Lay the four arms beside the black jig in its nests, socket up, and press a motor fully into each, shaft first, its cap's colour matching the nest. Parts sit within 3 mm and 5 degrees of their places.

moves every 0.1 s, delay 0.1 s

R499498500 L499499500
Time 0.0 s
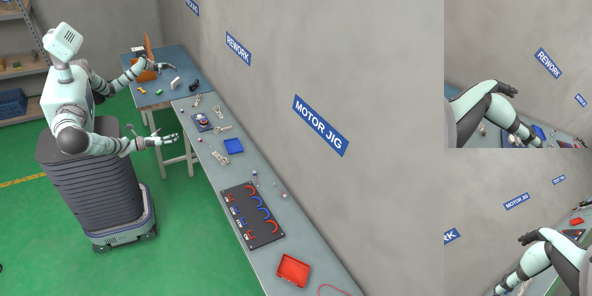C544 R441700481554515583584489448081t513490603i518589604m503590605e382646410 L418705629549504413413501451081t513510603i518411604m503411605e317738627

Rm500499500
Ri498500500m500484499
Ri496500500m500463488
Ri496500500m501452468
Ri497500500m502463463
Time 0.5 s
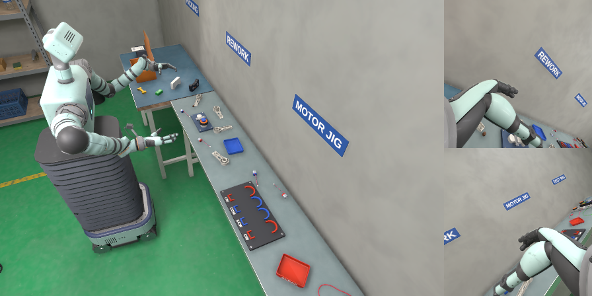C544 R441700481554515583584489448074t513490603i515589604m503564600e382646410 L418706630549504413413501451081t513510603i518411604m503411605e317738627

Rm502482471
Rm501495487
Rm500498494
Rm500500496
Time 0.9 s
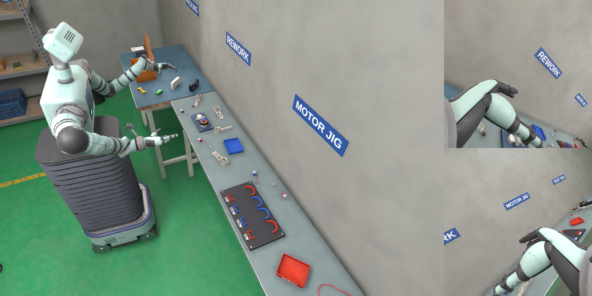C544 R441700481554515583584489448061t513490603i513589604m505537566e382646410 L418706630549504413413501451081t513510603i518411604m503411605e317738627

L498500500501498501500
L496504501503494504500
L493510502506489507500
L491514503508484510500
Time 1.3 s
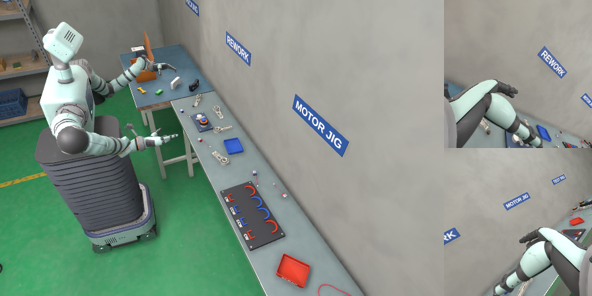C544 R441700481554515583584489448061t513489603i513589604m505537563e382646410 L417707630554509416416499446081t513510603i518411604m503411605e315738627

L490518504509479513500e480504494
L489521504511476515500e486509487
R499499499 L489523504513474516500e494512481
L489523505513474517500e503515476
